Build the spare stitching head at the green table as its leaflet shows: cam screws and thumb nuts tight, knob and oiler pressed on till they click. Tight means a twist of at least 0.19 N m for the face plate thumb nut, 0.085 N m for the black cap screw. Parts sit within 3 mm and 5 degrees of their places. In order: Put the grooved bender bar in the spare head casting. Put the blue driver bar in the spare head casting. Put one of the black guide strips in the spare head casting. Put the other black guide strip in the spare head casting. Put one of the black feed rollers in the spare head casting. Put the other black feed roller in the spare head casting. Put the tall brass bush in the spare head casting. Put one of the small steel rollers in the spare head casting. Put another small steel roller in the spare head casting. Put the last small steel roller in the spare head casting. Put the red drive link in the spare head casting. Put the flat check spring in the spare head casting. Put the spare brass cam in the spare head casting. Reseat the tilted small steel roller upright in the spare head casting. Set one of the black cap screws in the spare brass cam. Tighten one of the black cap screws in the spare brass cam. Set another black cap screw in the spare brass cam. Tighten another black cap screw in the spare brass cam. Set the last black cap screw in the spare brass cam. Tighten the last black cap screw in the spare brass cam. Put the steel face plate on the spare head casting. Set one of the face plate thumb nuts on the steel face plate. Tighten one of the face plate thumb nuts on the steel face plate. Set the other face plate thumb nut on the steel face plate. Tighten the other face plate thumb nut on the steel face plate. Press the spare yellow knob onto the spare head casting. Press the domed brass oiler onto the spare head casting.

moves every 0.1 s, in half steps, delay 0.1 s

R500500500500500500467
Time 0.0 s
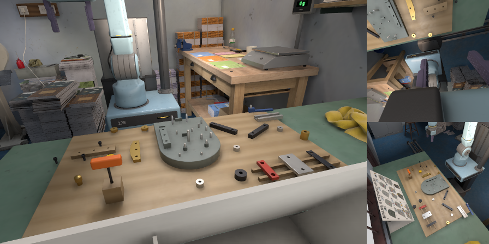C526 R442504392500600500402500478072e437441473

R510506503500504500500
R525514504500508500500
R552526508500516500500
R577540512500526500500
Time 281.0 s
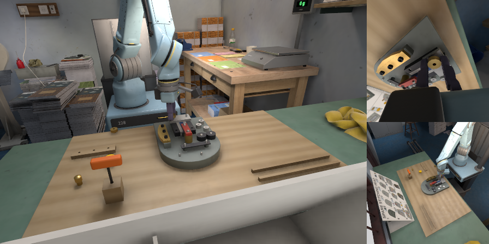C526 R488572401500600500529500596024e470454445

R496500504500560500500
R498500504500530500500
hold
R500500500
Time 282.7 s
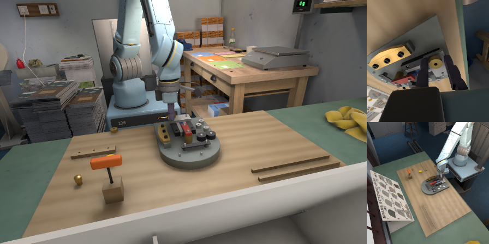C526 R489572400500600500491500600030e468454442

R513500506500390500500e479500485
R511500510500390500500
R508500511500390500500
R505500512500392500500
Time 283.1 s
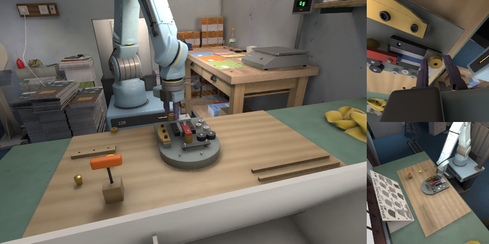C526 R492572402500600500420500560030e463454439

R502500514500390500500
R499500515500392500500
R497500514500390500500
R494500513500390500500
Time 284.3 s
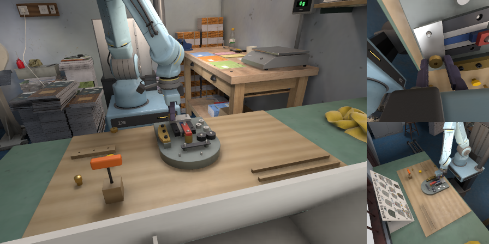C526 R488572407499600500528500404030e444456429

R489500490500392500500
R493500487500394500500
R495500488500400500500
R498500490500414500500
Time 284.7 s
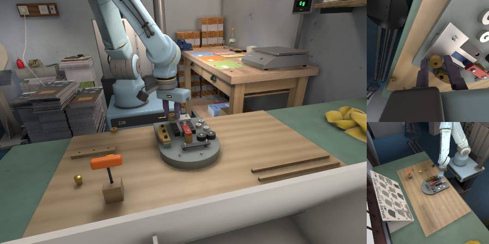C526 R486571405499600500589501455030e436459424

R502500492501436498500
R503502495501468498500
R501500498500490500500
hold
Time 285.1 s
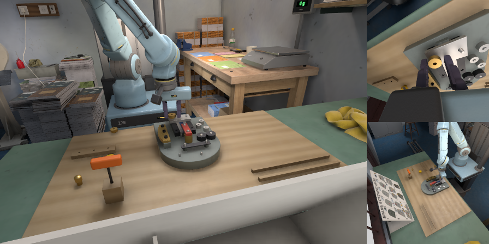C526 R486572403500600500600500502030e432461420

hold
R500500500500502500470
hold
hold
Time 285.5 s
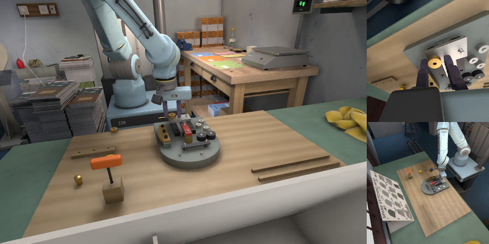C526 R486571403500600500600500502029e432461420

hold
hold
hold
R499502502500508500500
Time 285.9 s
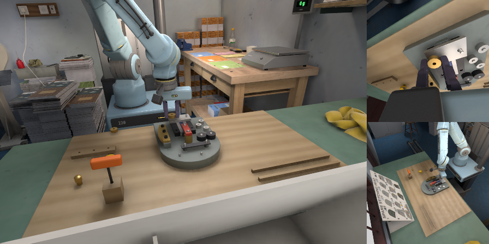C526 R486571404500600500600500502024e432461420

R500500504500534500500
R504500506500562500500
R504500509500584500500
R506500510500600500500
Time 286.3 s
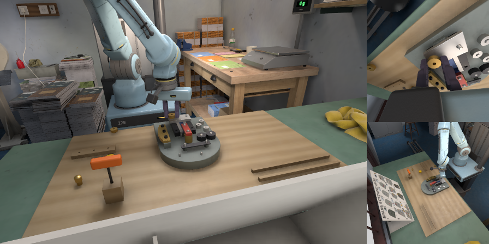C526 R486571404500600500597500478024e435460422

R507500508500606500500
R510502507500610500500e532490521
R511502505500612500500
R512502504500612500500
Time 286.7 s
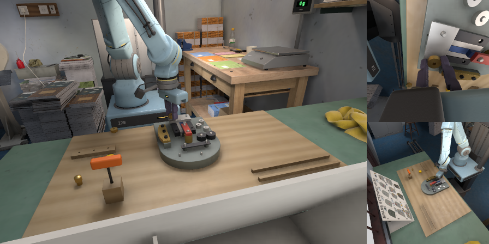C526 R487571406500600500553500415024e441456427

R512502499499610502500
R513502497500610500500
R512502495500612500500
R510502494500612500500
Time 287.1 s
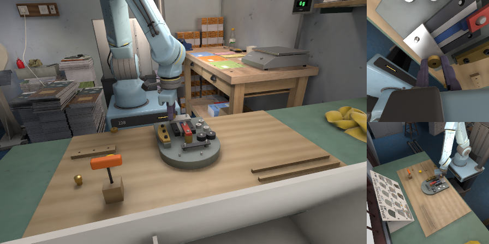C526 R490572407500600500472500404024e449455432

R509502491500610500500
R505502489500610500500
R504502488500612500500
R501502489500612500500
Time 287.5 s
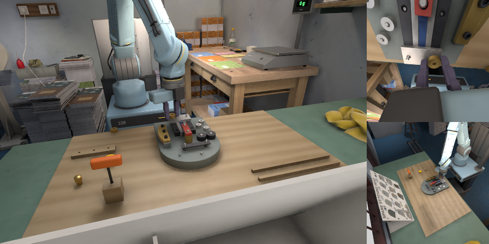C526 R491572405500600500410500457024e456454436

R499502488500612500500
R496502489500610500500e519502507
R494502490500610500500
R493502492500610500500
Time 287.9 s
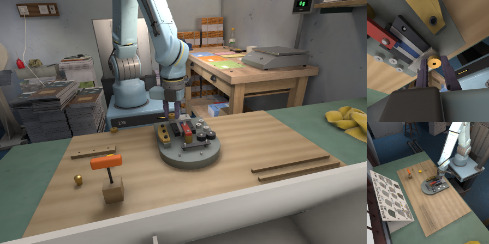C526 R492572403500600500408500539024e461454438

R490502493500612500500
R488502496500612500500
R489502499500610500500
R488502501500610500500
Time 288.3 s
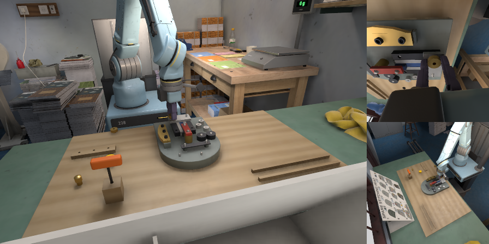C526 R490572401500600500469500595024e466454442

R489502504500612500500
R488502505500606500500
R493500505500590500500
R495500506500568500500
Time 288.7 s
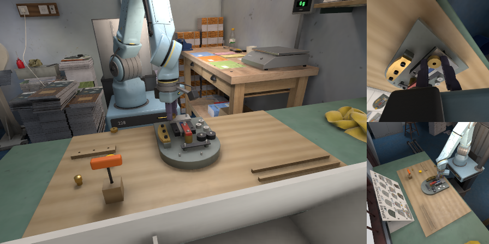C526 R487572401500600500549500587024e472454445

R498500504500538500500
hold
hold
R502500501500498500510
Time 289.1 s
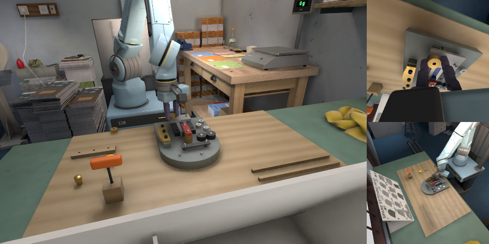C526 R487572402500600501574500567024e474455447

R502500501500498500506
hold
hold
R502500501500492500500
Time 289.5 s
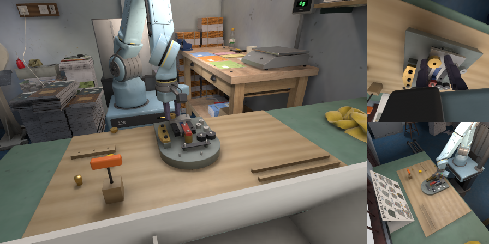C526 R487572402500600500574500567030e474455447

R502502496500470500500
R502502492500442500500
R506500492500414500500
R512498495500396500500e470498476
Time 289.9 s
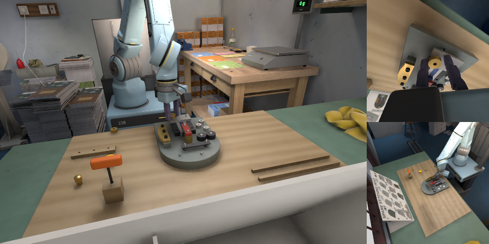C526 R487572401500600500557500582030e473455446

R514500498502390501500e470498476
R513502500502388501500e477500479
R513500504501388498500
R513500506501388498500
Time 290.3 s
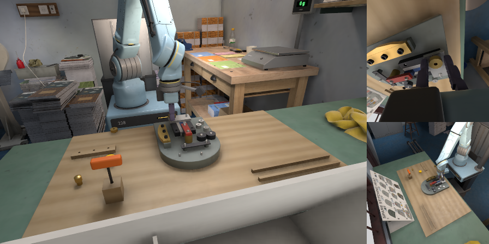C526 R490572400499600500480500598030e467454441

R510500507500390500500
R509500509500390500500
R507500513500390500500
R504500513500388500500
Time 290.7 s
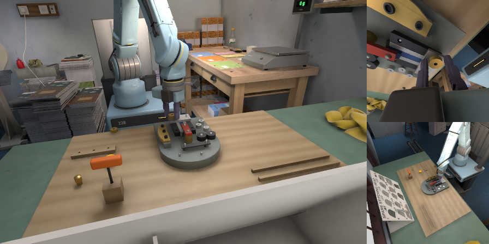C526 R492572402500600500413500550030e462454438

R502500514500390500500
R497500514500390500500
R494500513500388500500
R492500512500390500500
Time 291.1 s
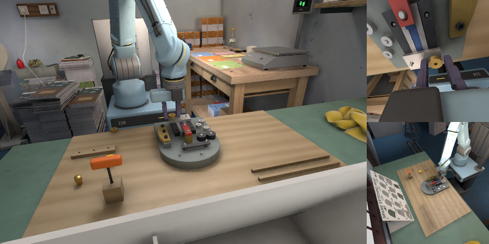C526 R492572405500600500405500468030e457454436

R490500511500390500500
R489500508500390500500
R487500504500388500500
R486500502500388500500e460506478
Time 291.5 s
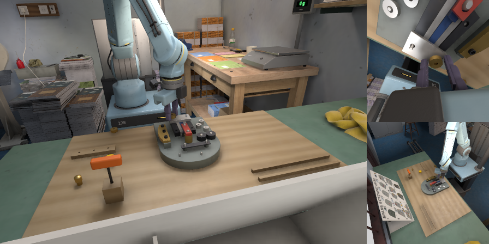C526 R490572407500600500460500408030e451454433

R487500500500390500500
R487500496501390498500
R487500494501388498500
R488500492500390500500
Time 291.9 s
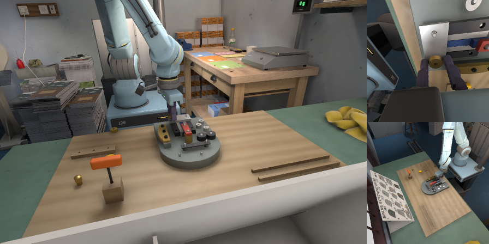C526 R487572407500600500543500409030e442456428

R492500489500392500500
R495500488500398500500
R496500489500410500500
R502500492500430500500
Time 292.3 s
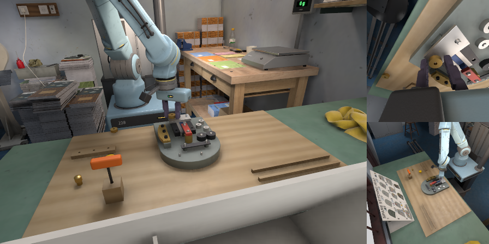C526 R485572405500600500595500469030e435459423

R503502495500462500500
R501502498500488500500
R500500500
hold
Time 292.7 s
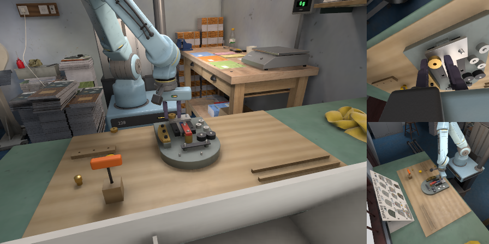C526 R486572404499600500600501502030e432461420

R500500500500500500470
hold
hold
R500500500
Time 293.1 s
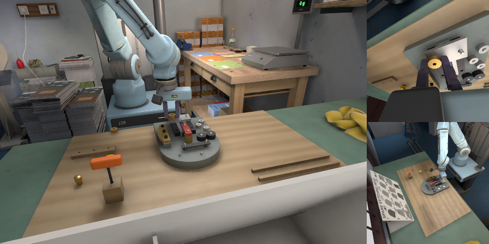C526 R486572404500600500600500502024e432461420

R500500500500506500500
R501500503500528500500
R502500505500556500500
R503500508500584500500
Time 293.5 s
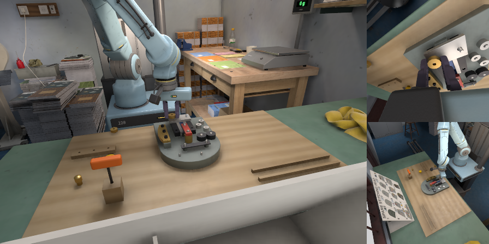C526 R486572404500600500599500487023e433461421

R504500509500600500500
R507500508500606500500
R508500506500610500500
R509502504500610500500
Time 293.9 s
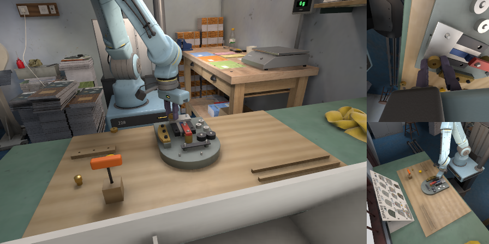C526 R487572406500600500563500423023e440457426

R510502503500610500500e530492517
R509502500500610500500
R510502498500610500500
R509502496502610501500
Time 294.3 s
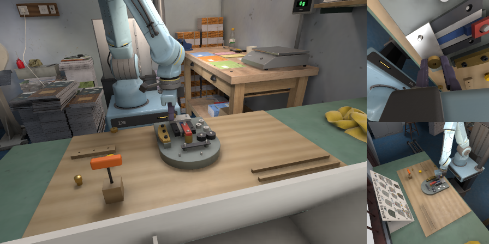C526 R489572407500600500486500401023e447455430

R507502495502610501500
R506502492502610501500
R504502491502610501500
R503502490502610501500
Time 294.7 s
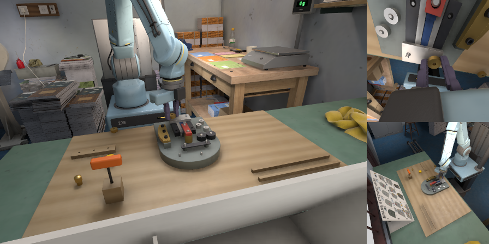C526 R491572405500600500417500444023e454454434

R501502489500610500500
R498502490500612500500
R496502489502610501500
R494502490502610501500
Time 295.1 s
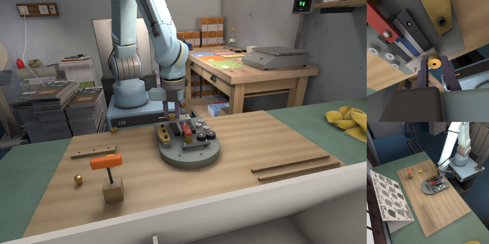C526 R492572403500600500403500524023e460454437

R491502491502610501500e520502510
R489502495502612501500e517500511
R489500495500608500500e521500513
R492500498499590502500e519500512
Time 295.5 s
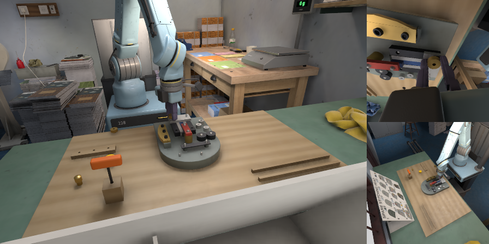C526 R490572401500600501452500588022e464454440

R494500499501572503500e515502510
R496500500502542501500
R497500501
hold
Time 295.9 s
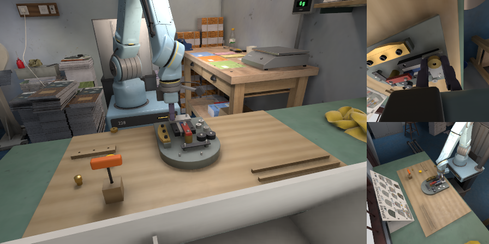C526 R489572401500600501493499600024e467454442

hold
R497500501500516500500
R496500500500532500500
R495500502499538502500
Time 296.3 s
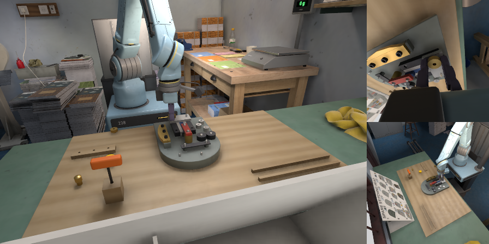C526 R489572401500600500501500600024e468454442

R497500501499536502500
R499500502500524500500
hold
R500500500
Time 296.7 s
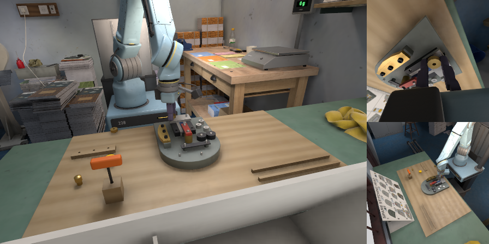C526 R488572401499600500522500598023e469454444

hold
R500500500500498500510
R500500500500498500507
hold
R500500500500500500500
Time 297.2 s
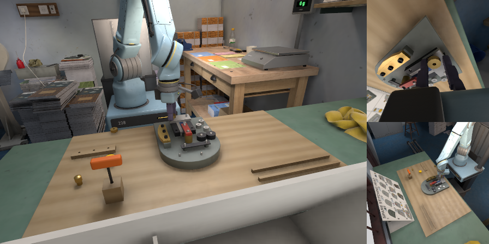C526 R488572401499600500522500598030e469454444

hold
hold
R500490500
R498478499500498500500
R490464502500488500500
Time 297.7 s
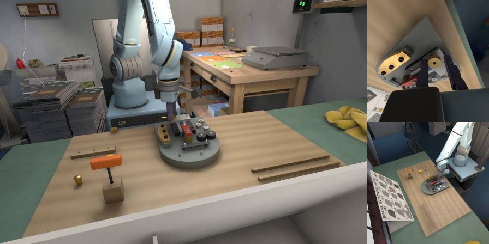C526 R488571401499600500522500598030e469454444

R479462501500472500500
R460476504500444500500
R443496507500418500500
R435508510500406500500
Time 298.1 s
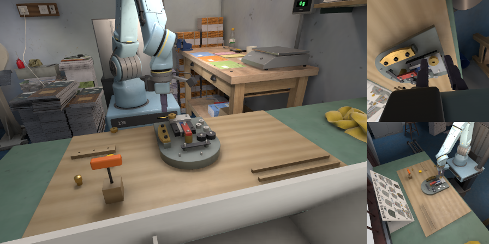C526 R482565402499600500490500599030e462450448

R433514509500404500500
R431518508500402500500
R430518510500402500500
R434516512499402502500
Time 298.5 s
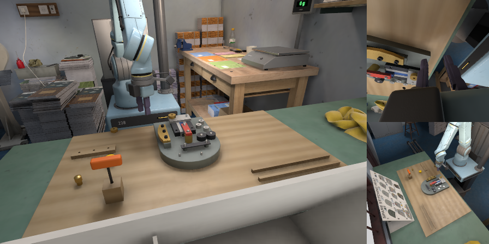C526 R467568404500600500426500567030e452449446

R432516511499402502500
R433518509501402503500
R433518509502402501500
R435520510500404500500
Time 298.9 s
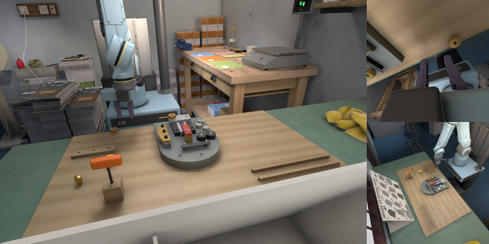C526 R452572406500600500400500499030e442449443

R439520510500414500500
R459518506499442502500
R481514502499470502500
R495508502500488500500
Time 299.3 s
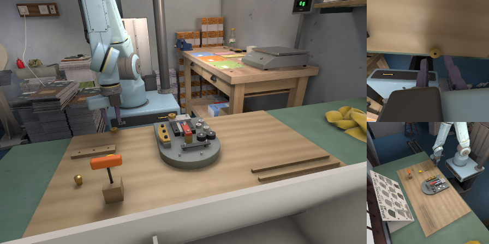C526 R442576407500600500414500448030e433450440

R497504501
hold
hold
R500512500
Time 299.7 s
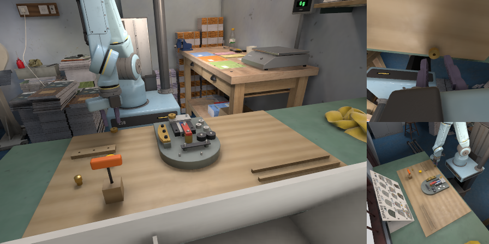C526 R441576408500600500416500446030e432451438

R501524503
R500530500
R500528500
R498520499
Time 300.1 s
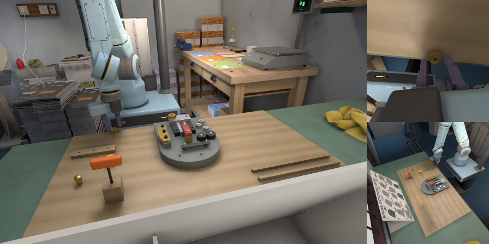C526 R441581408500600500416500446030e433453434

R498514499
hold
hold
hold
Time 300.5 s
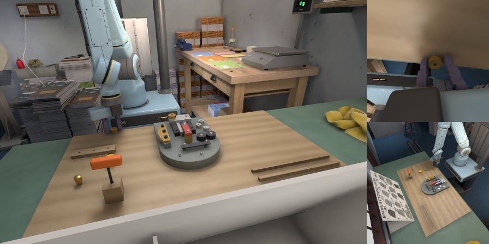C526 R441584408500600500416500446030e434455430

R500500500500500500470
hold
hold
hold
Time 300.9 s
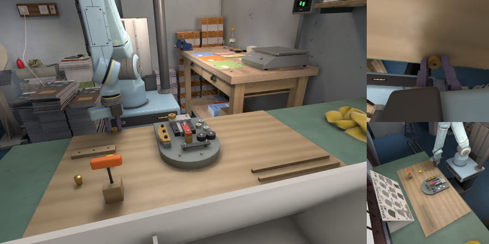C526 R441584408500600500416500446024e434455430

R500498500
R502490501500498500500
R507482499500490500500
R521474499500466500500
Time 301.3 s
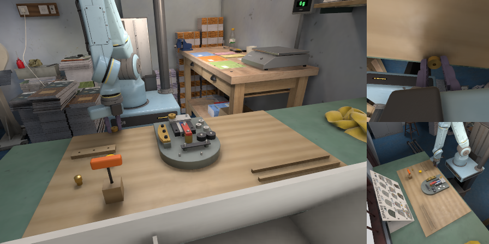C526 R441583408500600500417500445023e434454431

R537470498500442500500
R550470498500424500500
R558474496500412500500
R560476496500406500500
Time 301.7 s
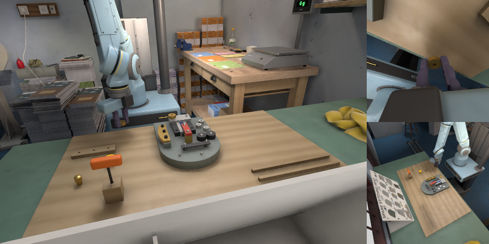C526 R450576407500600500451500413023e433451436

R560476496501406498500
R559474498501408498500
R559474498500408500500
R561476499500406500500
